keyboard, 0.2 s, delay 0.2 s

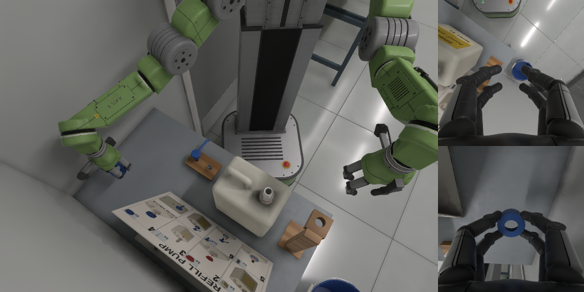R -368 819 315, -1 100 0, -88 -1 47, 29, tips 20 -21 146, 18 23 146, -18 22 146, -18 -21 146. L 318 628 193, 0 100 0, 100 0 -3, 32, tips 18 24 147, 18 -24 147, -18 -24 147, -18 24 147. Base. Camera 1657, -3 90 43, 100 4 0

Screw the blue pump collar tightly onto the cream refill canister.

R> d32 r29 s15 q6 x15 index 0 0 -1
